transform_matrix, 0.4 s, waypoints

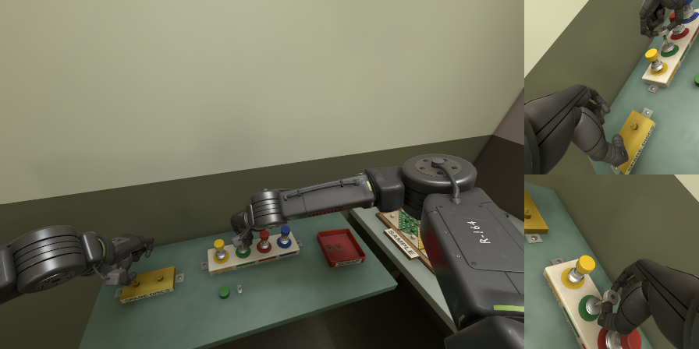R 517 -71 847, 0 0 -100, 92 39 0, 9, tips 15 24 90, 15 53 91, 5 37 54, -8 35 48, -18 35 44. L 472 167 886, 0 0 -100, -92 40 0, 24, tips 13 -14 91, 14 -65 92, 5 -37 62, -8 -34 55, -18 -32 50. Base. Camera 139 -23 1323, 79 -22 -56, -27 -96 0
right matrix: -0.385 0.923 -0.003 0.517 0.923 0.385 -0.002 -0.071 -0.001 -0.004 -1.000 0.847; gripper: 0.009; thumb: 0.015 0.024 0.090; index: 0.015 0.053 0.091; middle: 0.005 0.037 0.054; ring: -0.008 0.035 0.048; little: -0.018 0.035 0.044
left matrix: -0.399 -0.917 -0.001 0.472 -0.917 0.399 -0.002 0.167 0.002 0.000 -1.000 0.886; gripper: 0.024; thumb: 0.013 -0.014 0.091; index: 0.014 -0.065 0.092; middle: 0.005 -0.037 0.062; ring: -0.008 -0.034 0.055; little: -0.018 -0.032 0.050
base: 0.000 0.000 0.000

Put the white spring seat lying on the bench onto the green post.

right matrix: -0.384 0.923 0.001 0.520 0.923 0.384 -0.001 -0.071 -0.002 0.001 -1.000 0.843; gripper: 0.000; thumb: 0.015 0.028 0.089; index: 0.015 0.050 0.090; ring: -0.008 0.035 0.049
left matrix: -0.399 -0.917 -0.001 0.471 -0.917 0.399 -0.002 0.167 0.002 0.000 -1.000 0.886; index: 0.013 -0.065 0.092; ring: -0.009 -0.034 0.055; little: -0.018 -0.032 0.049
